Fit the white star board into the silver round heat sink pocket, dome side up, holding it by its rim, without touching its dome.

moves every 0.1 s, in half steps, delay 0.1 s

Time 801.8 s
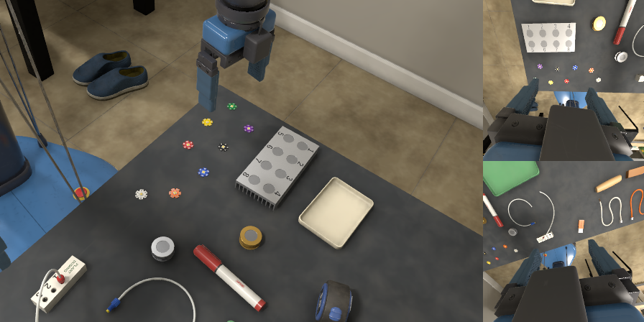C551 R449606291500600500429500429094e394571343 L514624382500600500429500429094e457583434

hold
R500504500 L500504500
R500516500e500516500 L500516500e500516500
R500532500e500534500 L500532500e500534500
R500544500e500544500 L500544500e500544500
R500552500e498544501 L500552500e498544501
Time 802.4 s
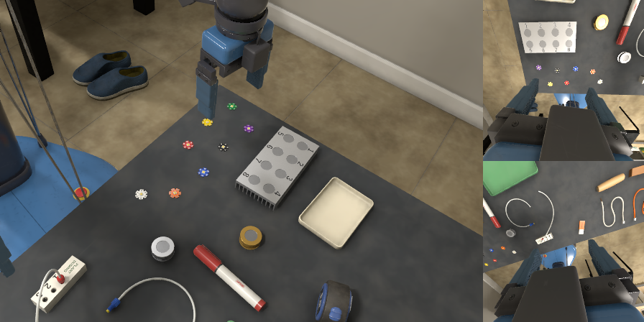C551 R449611291500600500429500429094e394575343 L514629382500600500429500429094e457587434

R500548500e498542501 L500548500e498542501
R498542501e500542500 L498540501e500540500
R498538501e500540500 L498538501e500540500
R498538501e500540500 L498540501e500540500
R500538500e500540500 L500538500e500540500
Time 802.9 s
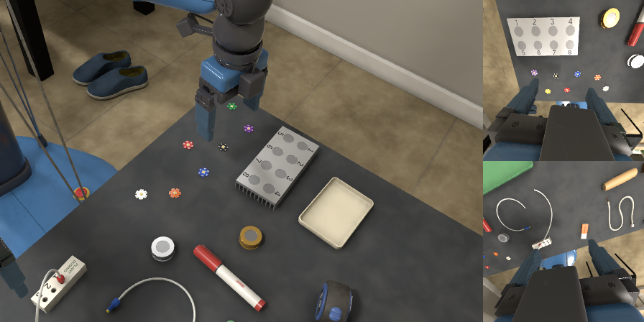C551 R449624291500600500429500429094e393587344 L514642382500600500429500429094e456598434

R500536500e502540499 L500536500e502540499
R500528500e503538498 L500528500e502540499
R500514500e503524498 L500514500e502526499
hold
L500498500
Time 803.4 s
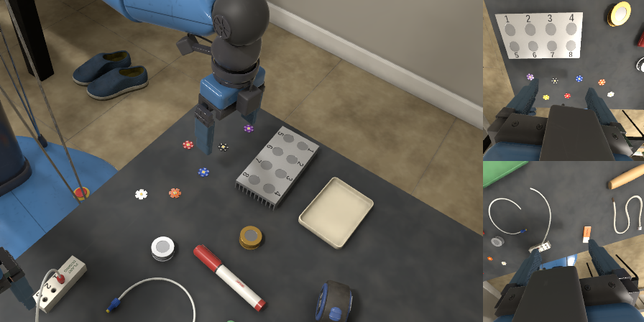C551 R449631291500600500429500429094e394596343 L515649382500600500429500429094e457608434

hold
hold
L487502493500502500460
L469506481500504500460
L447510466500508500460
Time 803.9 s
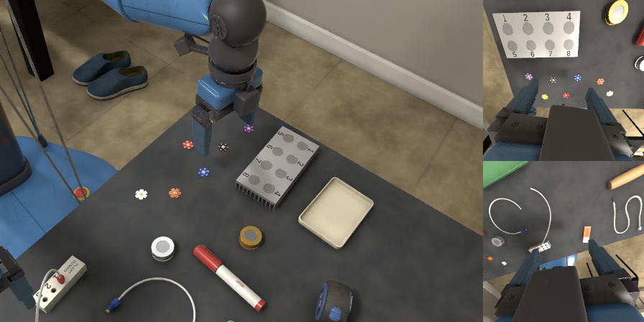C551 R449631291500600500429500429094e394596343 L513649380500600500429500430094e456608434

L430514454500512500500
L422518450500514500460
L420520448500512500460
L422526450498512501500
L427530453498512501500
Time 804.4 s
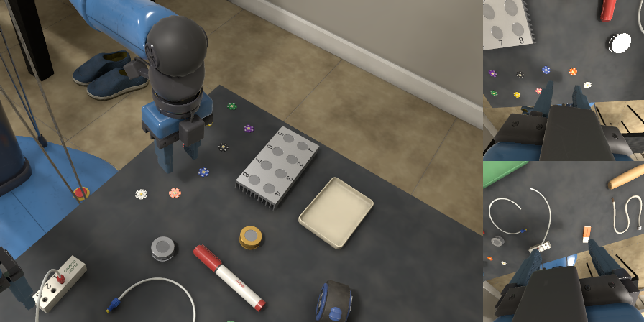C551 R449631291500600500429500429094e394596343 L493654368500600501422501438032e448610432

L440534463500512500500
L458534472500510500500
L478526485
L493516495498502501500
L499508498
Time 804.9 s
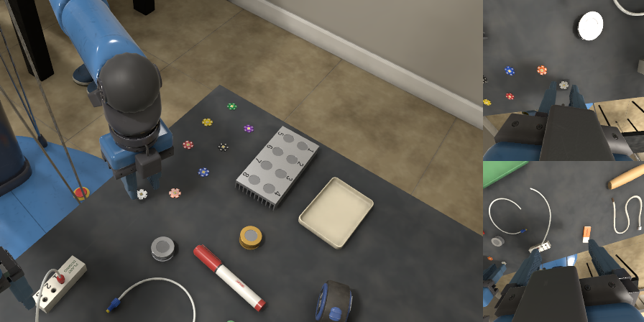C551 R449631291500600500429500429094e394596343 L481662360500600501417501444028e444610430

hold
hold
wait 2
L498506501
L497514502
L497518502
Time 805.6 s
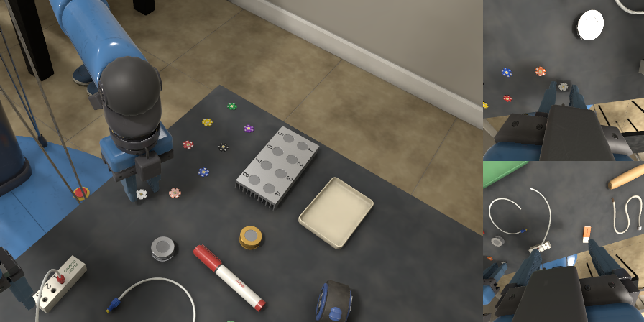C551 R449631291500600500429500429094e394596343 L481664360500600500417500445028e444611430

L498520501
L500516500
L500508500
L500502500
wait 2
L500502500500500500497
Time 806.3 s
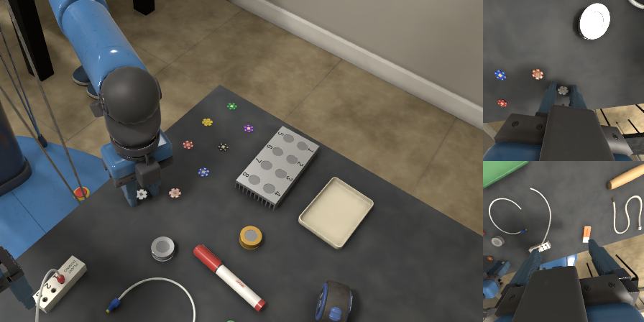C551 R449631291500600500429500429094e394596343 L480667360500600500417500445028e443611431

hold
hold
L500502500500500500497
hold
L498502501500500500497
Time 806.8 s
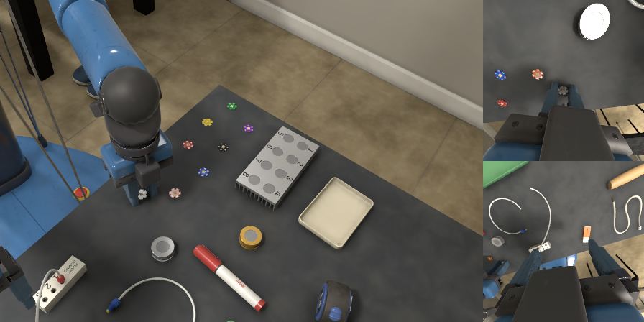C551 R449631291500600500429500429094e394596343 L480667360500600500417500445022e443611431

hold
L498502501500500500497
hold
hold
L500502500500500500496
L500502500500500500509
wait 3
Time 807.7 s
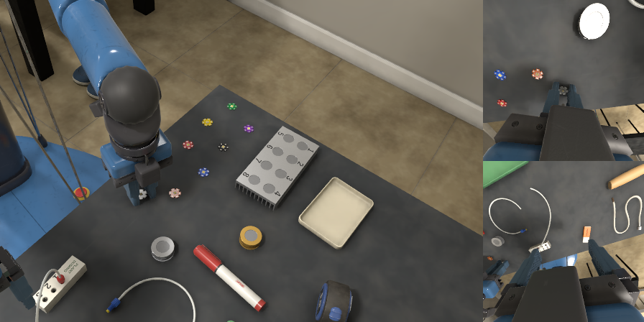C551 R449631291500600500429500429094e394596343 L480667360500600500417500445019e443611431

hold
hold
L502486496
L507472487
L519460459
L529460434
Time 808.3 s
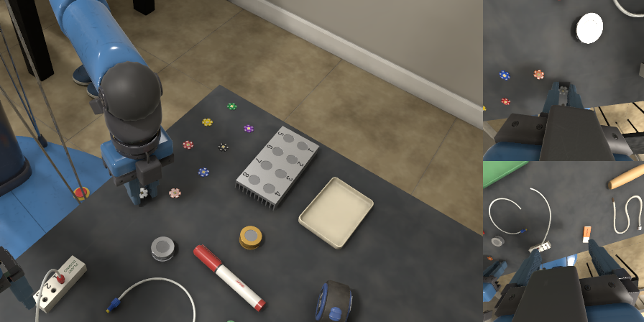C551 R449631291500600500429500429094e394596343 L482663358500600500417500445020e444610430

L536472417
L539490415
L535504429
L526512446
R500498503 L515514470
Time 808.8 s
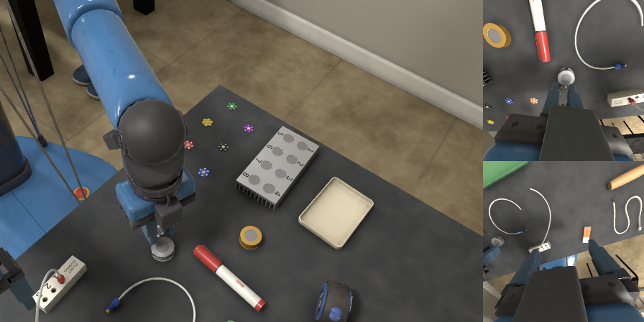C551 R449631290500600500429500429094e394596343 L491660337500600501417500445020e454597409

L506512488
hold
L500502500
hold
hold
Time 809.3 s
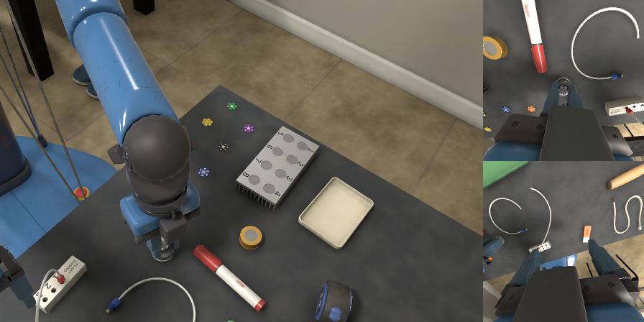C551 R449631291500600500429500429094e394596343 L492662334500600500417500445020e456593405

hold
L498502501
L498504501
L500504500
L500502500
L500502500
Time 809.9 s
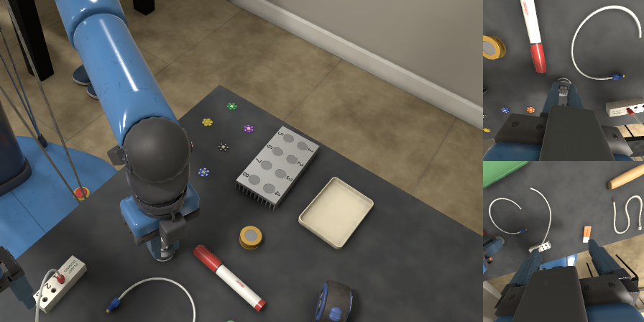C551 R449631291500600500429500429094e394596343 L492663334500600500417500445020e456593405

L500502500
hold
L500502500
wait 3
L500500500
L500498500
hold
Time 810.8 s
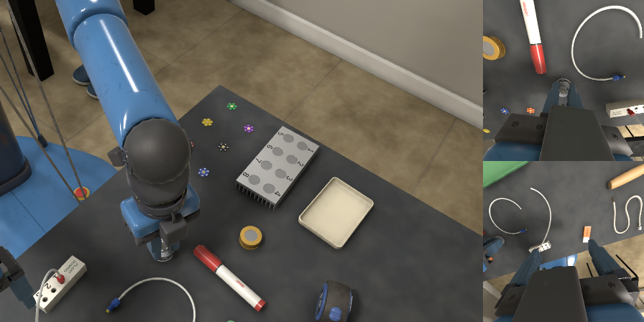C551 R449631291500600500429500429094e394596343 L492663334500600500417500445020e456593405

L500498500
L500500500
hold
L500502500
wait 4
L500502500500500500510
L500502500500500500503
hold
hold
hold
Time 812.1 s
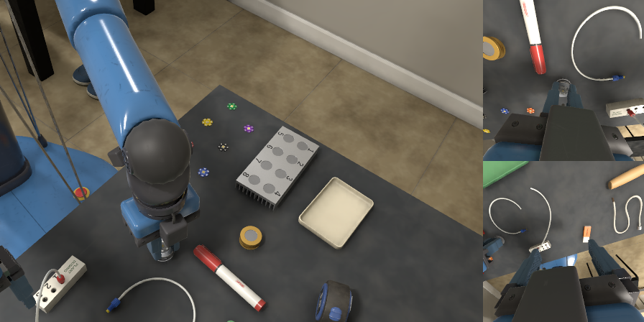C551 R449631291500600500429500429094e394596343 L492663334500600500417500445021e456593405

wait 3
L500496500500500500503
L500486500500500500537
L500462500
L500440500
L498428501
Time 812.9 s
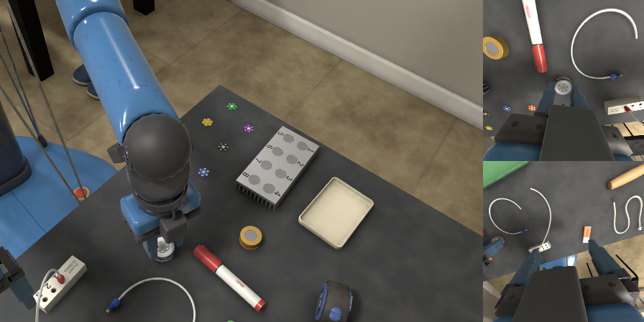C551 R449631291500600500429500429094e394596343 L492659334500600500417500445040e456593405

L498428501
L500446500
L502470499
L500488500
hold
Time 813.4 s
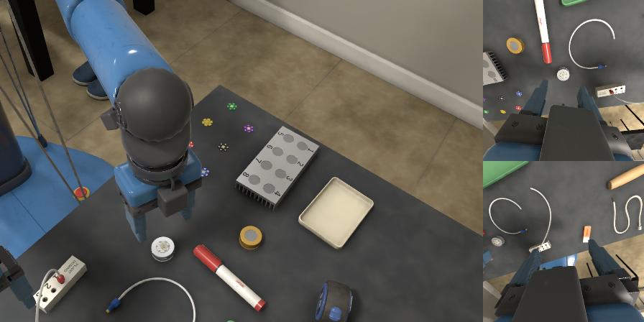C551 R449631291500600500429500429094e394596343 L492644334500600500417500445060e456593405

hold
hold
L500498500
hold
hold
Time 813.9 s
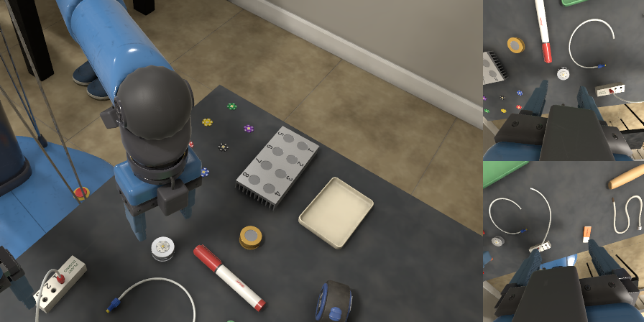C551 R449631291500600500429500429094e394596343 L492644334500600500417500445060e456593405

hold
hold
hold
hold
hold
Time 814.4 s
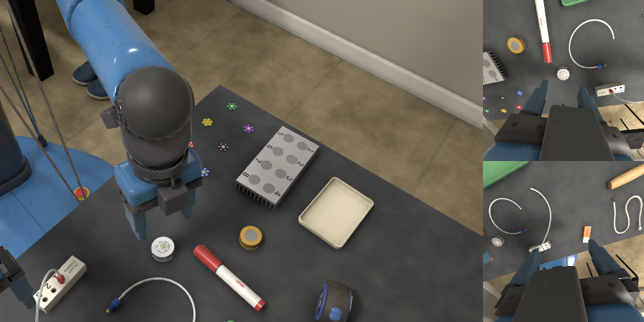C551 R449631291500600500429500429094e394596343 L492644334500600500417500445060e456593405

done
